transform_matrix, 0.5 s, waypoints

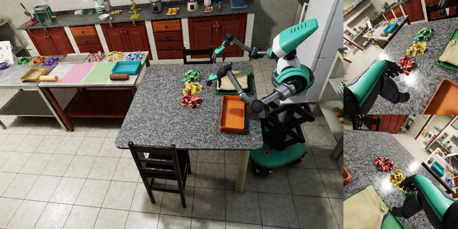R 553 -258 1044, -5 9 -99, 93 38 -1, 60, tips 15 10 124, 21 84 125, 4 84 125, -13 85 121, -27 87 110. L 574 111 1051, -4 -8 -100, -88 47 -1, 60, tips 15 -9 125, 21 -84 125, 4 -84 125, -13 -84 122, -27 -87 109. Base. Camera 508 1564 2109, 22 -70 -68, -97 -18 -13
right matrix: -0.374 0.926 -0.048 0.553 0.922 0.377 0.090 -0.258 0.102 -0.010 -0.995 1.044; gripper: 0.060; thumb: 0.015 0.010 0.124; index: 0.021 0.084 0.125; middle: 0.004 0.084 0.125; ring: -0.013 0.085 0.121; little: -0.027 0.087 0.110
left matrix: -0.469 -0.883 -0.035 0.574 -0.879 0.470 -0.080 0.111 0.087 -0.006 -0.996 1.051; gripper: 0.060; thumb: 0.015 -0.009 0.125; index: 0.021 -0.084 0.125; middle: 0.004 -0.084 0.125; ring: -0.013 -0.084 0.122; little: -0.027 -0.087 0.109
base: 0.000 0.000 0.000

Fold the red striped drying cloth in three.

right matrix: -0.375 0.926 -0.048 0.552 0.922 0.377 0.090 -0.260 0.101 -0.011 -0.995 1.045; thumb: 0.015 0.009 0.124; little: -0.027 0.086 0.110
left matrix: -0.468 -0.883 -0.035 0.571 -0.879 0.470 -0.080 0.109 0.087 -0.006 -0.996 1.053; middle: 0.004 -0.084 0.126
base: 0.015 0.017 -0.004
